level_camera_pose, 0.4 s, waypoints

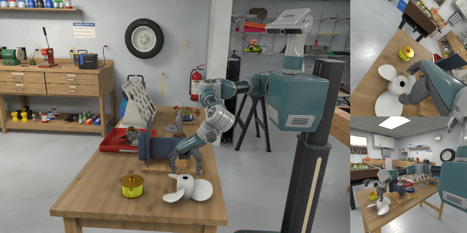R 50 455 792, 1 100 0, -98 1 22, 68, tips 15 5 125, 24 88 126, 6 88 125, -10 40 66, -21 39 60. Camera 557, 1 31 95, 100 -3 0
R512614448501600500402501522068t500500500i500500500m500500500r500500500l500500500

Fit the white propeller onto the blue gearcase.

R512620448500600500402500522058t500507500i500493500m500492500l501500500
